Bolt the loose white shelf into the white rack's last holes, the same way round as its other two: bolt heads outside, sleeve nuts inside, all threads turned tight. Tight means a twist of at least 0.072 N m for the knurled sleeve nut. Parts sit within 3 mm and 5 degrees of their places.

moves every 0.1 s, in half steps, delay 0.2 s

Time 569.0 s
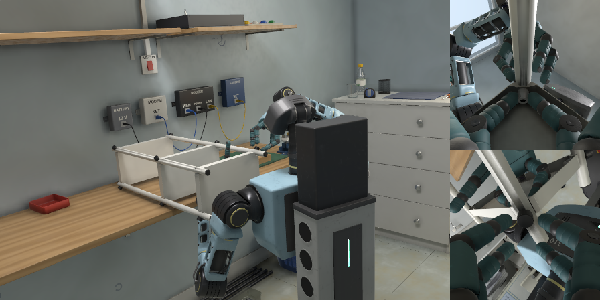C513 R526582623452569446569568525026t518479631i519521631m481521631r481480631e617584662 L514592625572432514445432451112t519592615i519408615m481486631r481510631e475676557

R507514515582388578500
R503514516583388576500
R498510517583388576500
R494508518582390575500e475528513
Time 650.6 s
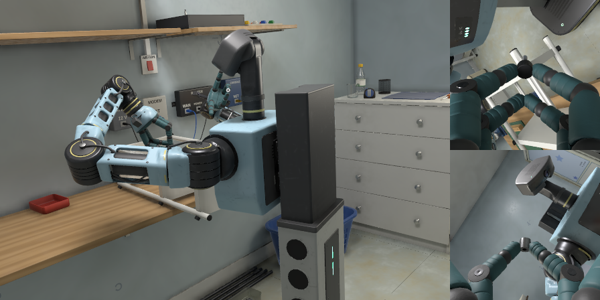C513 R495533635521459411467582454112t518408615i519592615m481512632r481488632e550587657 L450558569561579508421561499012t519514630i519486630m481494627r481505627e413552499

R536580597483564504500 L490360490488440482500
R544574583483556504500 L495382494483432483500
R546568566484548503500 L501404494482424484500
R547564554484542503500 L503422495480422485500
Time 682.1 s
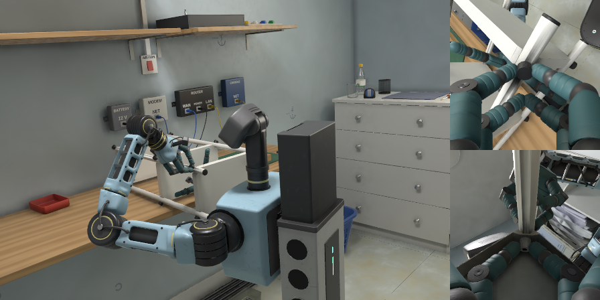C513 R469592587480428434442564449112t518408615i519592615m481511631r481487632e548665637 L462585580546573551479564427011t519513630i519486631m481494628r481505628e415607514

hold
Lt500489496i500518492m500510495r500490495
Lt500496499i500506498m500503499r500497499
Lt500501500i500499500m500499500r500501500
Lt500503500i500497500m500497500r500503500
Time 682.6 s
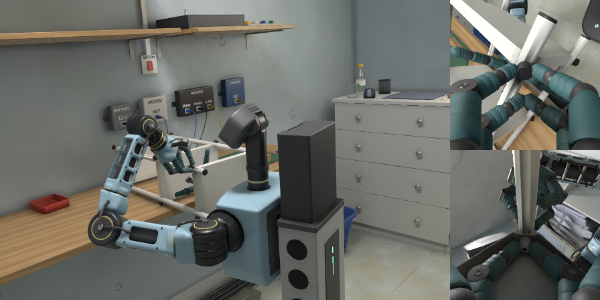C513 R469592587480428434442564449112t518408615i519592615m481511631r481487632e548665637 L462585580546573551478565427013t519514631i519485631m481494628r481506628e415607514

Lt500505500i500495500m500495500r500505500
Lt500506500i500494500m500491502r500510502
Lt500504500i500496500m500490502r500510502
Li500499500m500491502r500509502
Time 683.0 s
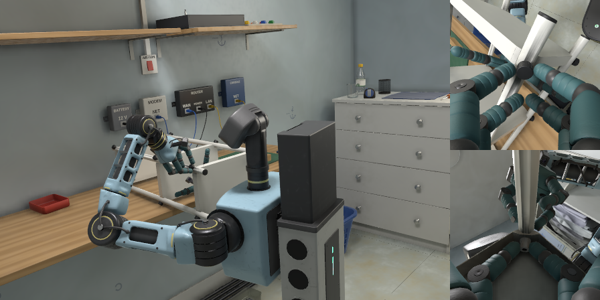C513 R469592587480428434442564449112t518408615i519592615m481511631r481487632e548665637 L462585580546573551478565427022t519519631i519481631m481489628r481511629e415607514

L502500496497496497500
L501502492478468479500m500496501r500504501
L499504486453436458500
L501506479433410441500
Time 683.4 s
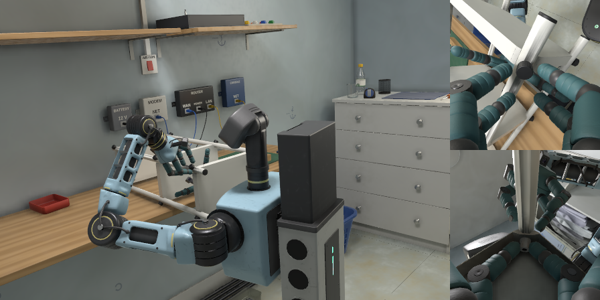C513 R469592588480428434442564449112t518408615i519592615m481511631r481487632e548665637 L462585580546573550486562422025t519521631i519479631m481480630r481520631e415607514

L504506476423398431500
L508504478420392428500e495470460
L512502480419390427500
L515500480419390427500
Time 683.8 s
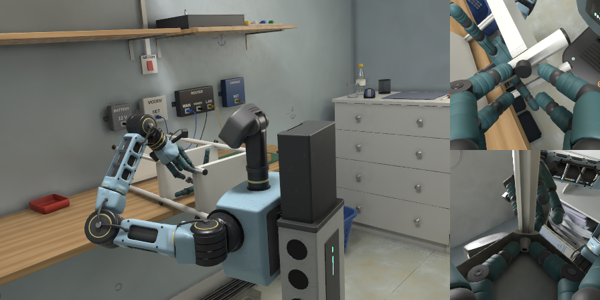C513 R469592588480428434442564449112t518408615i519592615m481511631r481487632e548665637 L462586577547576545539528412025t519521631i519479631m481480631r481520631e414603509

L519498482418390425500
L520494486419390427500
L521490491419390427500
L521488494419390427500
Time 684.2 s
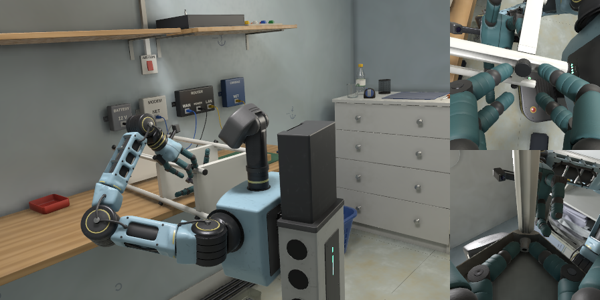C513 R469592588480428434442564449112t518408615i519592615m481511631r481487632e548665637 L465586574552576540584465458025t519521631i519479631m481479631r481521631e414599504

L520486496419390427500
L518484500418390425500e506468464
L517482504418390425500
L513482510418390425500
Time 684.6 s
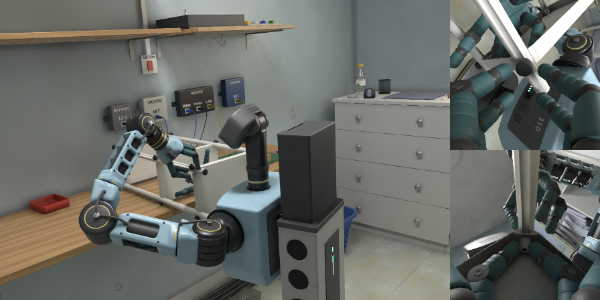C513 R469592588480428434442564449112t518408615i519592615m481511631r481487632e548665637 L468584574557572539566431529025t519521631i519479631m481479631r481521631e414594499

L510482512419390427500
L506484516419390427500
L501486517419390427500
L497490518419390427500
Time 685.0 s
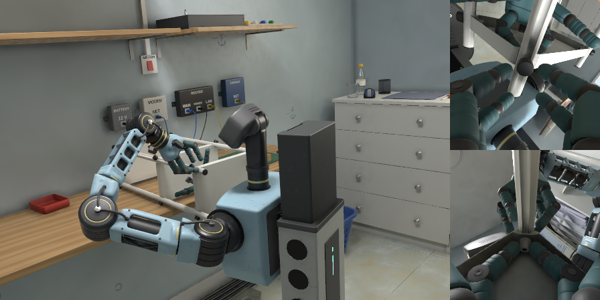C513 R469592587480428434442564449112t518408615i519592615m481511631r481487632e548665637 L469581576560567543506442581025t519521631i519479631m481479631r481521631e416589494

L494492518419390427500e519462466
L491494518419390427500
L488496517419390427500
L486500514419390427500
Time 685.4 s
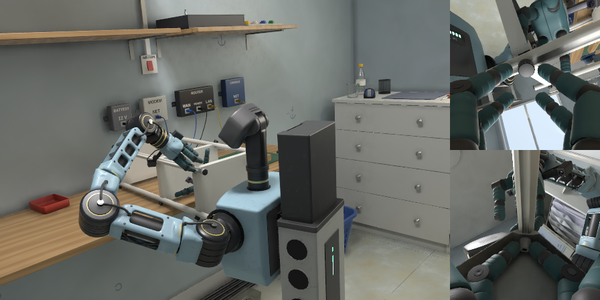C513 R469592587480428434442564449112t518408615i519592615m481511631r481487632e548665637 L468580579559565549449483584025t519521631i519479631m481479631r481521631e418583489

L483504511418390425500
L482506507419390427500
L483508504419390427500
L483510501418390428500
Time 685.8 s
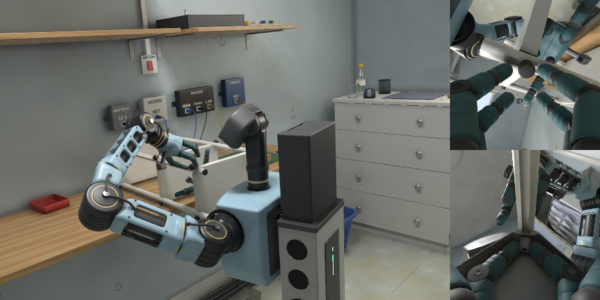C513 R469592587480428434442564449112t518408615i519592615m481511631r481487632e548665637 L465581581553566553415545529025t519521631i519479631m481479631r481521631e422578485

L485514497418390428500e532460479
L486516493418390428500e535458479
L491518492422394430500
L494514492443422449500
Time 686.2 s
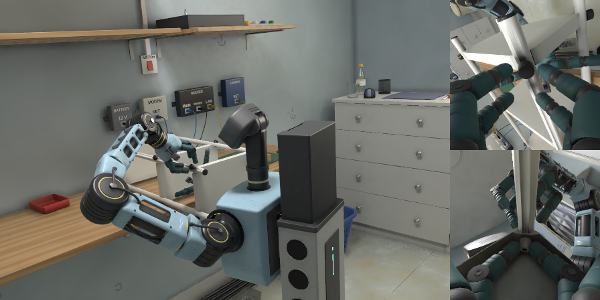C513 R469592587480428434442564449112t518408615i519592615m481511631r481487632e548665637 L463583581548570553437570466025t519521631i519479631m481479631r481521631e426572481

L498508494467454470500
hold
hold
L502500499499498498500
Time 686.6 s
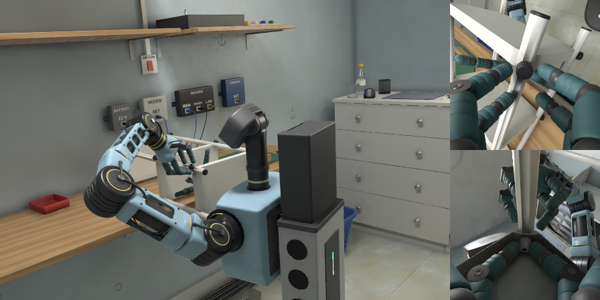C513 R469592587480428434442564449112t518408615i519592615m481511631r481487632e548665637 L462584580546572551470567432025t519521631i519479631m481479631r481521631e429569480

hold
hold
L503498500t500496500i500505500m500504500r500495500
L503498500498500501500
Lt500496500i500505500m500504500
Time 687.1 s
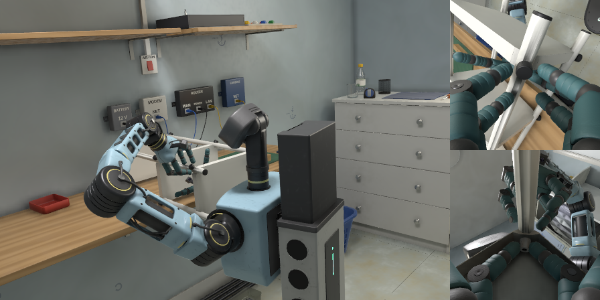C513 R469592587480428434442564449112t518408615i519592615m481511631r481487632e548665637 L462584580547572551471567432024t519520631i519480631m481480631r481520631e429569480

L503498500504504505500t500495500i500505500m500504500r500495500
L505494503523532522500i500505500m500504500r500495500
L508490506547564542500t500501500i500501499m500504500
L512486508567590559500t500498499i500505498m500502499r500497499
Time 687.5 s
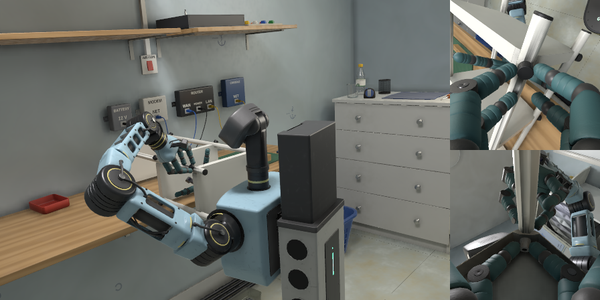C513 R469592587480428434442564449112t518408615i519592615m481511631r481487632e548665637 L462584581546572551467568434014t519515631i519485632m481485631r481514631e429569480

L515484509577604569500t500492497i500513495m500510496r500490496
L518484503582608572500t500485494i500521491m500517492r500483491
L520484499582610572500t500484493i500523489m500518491r500482490
L520486496582610572500
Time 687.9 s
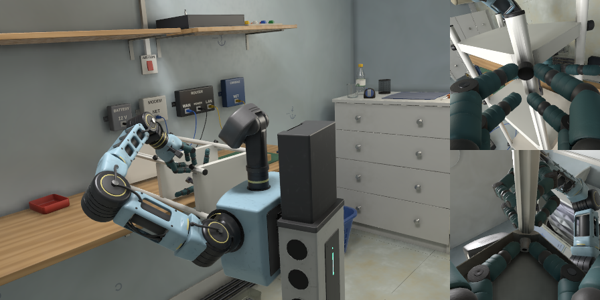C513 R469592587480428433442564449112t518408615i519592615m481511631r481487632e548665637 L464582582550568553421561497012t519515631i519487631m481493628r481505628e425574483

L521488491581610573500r500487493e477534522
L520492489582610572500
L519494485582610572500
L517498483582610572500
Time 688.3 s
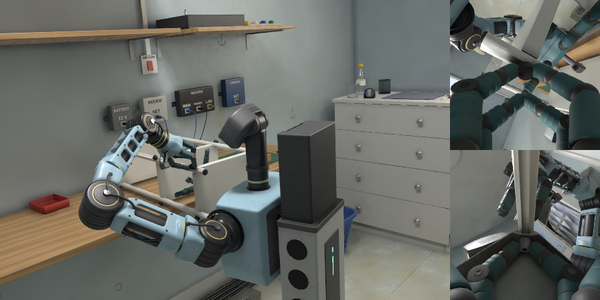C513 R469592587480428434442564449112t518408615i519592615m481511631r481487632e548665637 L467580581556565551424516563011t519514630i519487631m481494628r481505627e421579486

L515502480584610574500
L513504479584610574500
L511508478582610575500
L503510479582610575500
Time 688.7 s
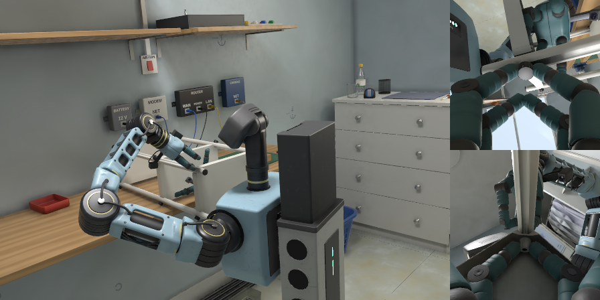C513 R469592587480428434442564449112t518408615i519592615m481511631r481487632e548665637 L469581578560565547468466588011t519514630i519487631m481494628r481505627e417586491

L499512480582610575500e488532530
L496514483581612573500e490530529
L492514484581610573500
L488514489581612573500
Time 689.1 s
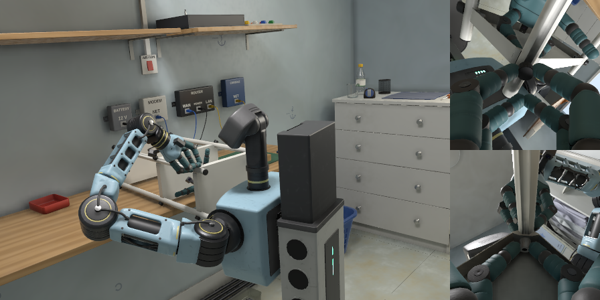C513 R469592588480428434442564449112t518408615i519592615m481511631r481487632e548665637 L469583575559570541544430557011t519514630i519487631m481494628r481505627e415591496

R502500499 L485514491581610573500
L482514497581612573500
L482512500582610572500
L481508505582610572500
